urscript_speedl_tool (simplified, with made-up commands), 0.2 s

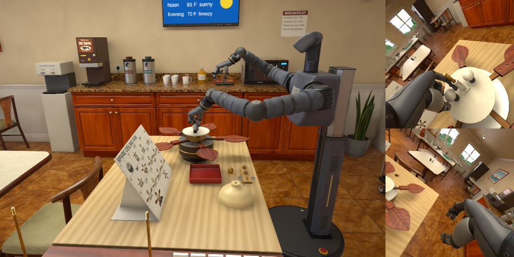R 182 263 1846, -17 99 2, -98 -17 7, 41, tips 15 19 125, 24 75 125, 6 75 125, -10 40 66, -22 39 60. L 12 475 1450, 0 100 2, 92 1 -40, 8, tips -4 -30 124, 34 -62 125, 7 -45 69, -10 -41 62, -22 -40 56. Base. Camera 1437, 0 32 95, 100 1 0

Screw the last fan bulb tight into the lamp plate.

right: speedl(in_tool([0.000, 0.000, 0.000, 0.00, 0.00, 0.00]), a=5)
right: rq_move(146)
right: set_thumb([0.000, 0.000, 0.000])
right: set_index([0.000, 0.000, 0.000])
right: set_middle([0.000, 0.000, 0.000])
right: set_ring([0.000, 0.000, 0.000])
right: set_little([0.000, 0.000, 0.000])
left: speedl(in_tool([0.001, -0.002, 0.001, 0.00, 0.00, 0.00]), a=5)
left: rq_move(206)
left: set_thumb([0.054, 0.033, 0.000])
left: set_index([-0.048, -0.032, 0.000])
left: set_middle([0.000, 0.000, 0.000])
left: set_ring([0.000, 0.000, 0.000])
left: set_little([0.000, 0.000, 0.000])
set_base([0.000, 0.000, 0.00])
